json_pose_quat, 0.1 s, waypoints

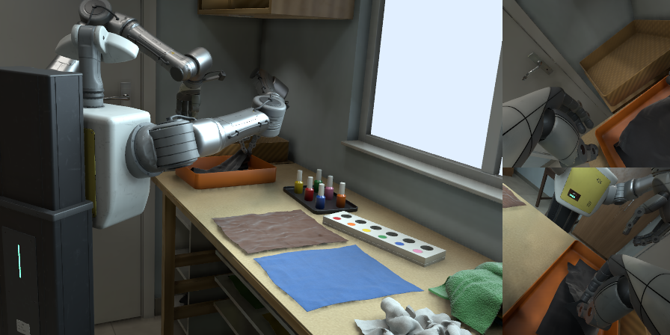R 691 -100 102, 0 0 -100, -83 55 0, 0, tips 18 43 132, 18 59 133, 7 48 68, -11 46 60. L 549 42 196, -4 -6 -100, -58 -81 7, 26, tips 15 -30 134, 25 -71 135, 7 -72 135, -11 -72 132. Base. Camera -921 -1003 517, 85 47 -25, 49 -87 5
{"right": {"position": [0.691, -0.100, 0.102], "rotation": [0.002, 0.472, -0.882, -0.001], "gripper": 0.000, "thumb": [0.018, 0.043, 0.132], "index": [0.018, 0.059, 0.133], "middle": [0.007, 0.048, 0.068], "ring": [-0.011, 0.046, 0.060]}, "left": {"position": [0.549, 0.042, 0.196], "rotation": [0.034, 0.951, -0.308, -0.011], "gripper": 0.026, "thumb": [0.015, -0.030, 0.134], "index": [0.025, -0.071, 0.135], "middle": [0.007, -0.072, 0.135], "ring": [-0.011, -0.072, 0.132]}, "base": [0.000, 0.000, 0.000]}

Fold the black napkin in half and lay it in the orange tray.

{"right": {"thumb": [0.018, 0.049, 0.130], "index": [0.019, 0.053, 0.131], "ring": [-0.011, 0.045, 0.061]}, "left": {"position": [0.549, 0.042, 0.197], "gripper": 0.025, "thumb": [0.015, -0.029, 0.134], "index": [0.025, -0.070, 0.135], "middle": [0.007, -0.072, 0.134]}}
